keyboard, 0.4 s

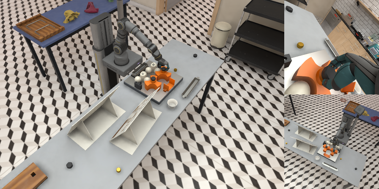R 188 1201 1346, -2 100 1, 94 2 -33, 32, tips 12 18 104, 20 62 105, 5 62 105. Base. Camera 1334, 0 75 66, 100 -1 0

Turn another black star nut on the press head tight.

> d1 w1 e31 x15 thumb 1 0 0
